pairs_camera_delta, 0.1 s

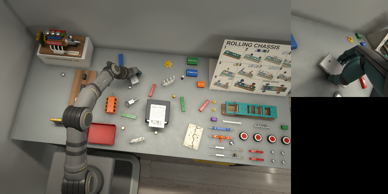R -70 -116 1226, 0 31 95, 90 -41 13, 35, tips 13 13 104, 17 61 105, 3 61 105. Base. Camera 1153, 0 -31 -95

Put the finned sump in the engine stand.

position x=-56 y=+10 z=-17 rotation rx=+0.0 ry=+2.4 rz=+5.6 grip=-15 thumb thumb_x=+1 thumb_y=+16 thumb_z=-3 index index_x=+0 index_y=-12 index_z=-3 middle middle_x=+0 middle_y=-5 middle_z=-2 | base forward=+0 left=+0 turn_left=+0.0
